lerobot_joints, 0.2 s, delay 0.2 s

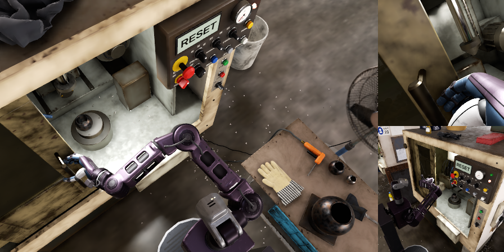R joints 114 -4 -99 95 -142 69 -8, 526 246 1310, 44 82 -37, 88 -48 0, 51, tips 13 8 105, 17 71 105, 3 71 105, -11 72 102, -23 73 92. Torso joints 772. Camera 79 150 2289, 30 -31 -90, -62 -78 6
{"j1.pos": 114.3, "j2.pos": -3.5, "j3.pos": -98.6, "j4.pos": 94.6, "j5.pos": -142.0, "j6.pos": 69.3, "j7.pos": -7.9, "grip.pos": 63, "thumb_x.pos": 12.8, "thumb_y.pos": 7.7, "thumb_z.pos": 104.5, "index_x.pos": 17.4, "index_y.pos": 71.4, "index_z.pos": 105.4, "middle_x.pos": 3.3, "middle_y.pos": 71.3, "middle_z.pos": 105.4, "ring_x.pos": -10.5, "ring_y.pos": 72.0, "ring_z.pos": 101.7, "little_x.pos": -23.2, "little_y.pos": 73.1, "little_z.pos": 92.0, "t1.pos": 772.0}

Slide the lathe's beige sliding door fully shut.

{"j1.pos": 114.3, "j2.pos": -3.7, "j3.pos": -98.6, "j4.pos": 94.6, "j5.pos": -142.0, "j6.pos": 69.4, "j7.pos": -7.9, "grip.pos": 45, "thumb_x.pos": 12.9, "thumb_y.pos": 14.9, "thumb_z.pos": 104.5, "index_x.pos": 17.4, "index_y.pos": 62.8, "index_z.pos": 105.4, "middle_x.pos": 3.3, "middle_y.pos": 62.7, "middle_z.pos": 105.4, "ring_x.pos": -10.5, "ring_y.pos": 63.4, "ring_z.pos": 101.7, "little_x.pos": -23.1, "little_y.pos": 66.6, "little_z.pos": 92.1, "t1.pos": 772.0}
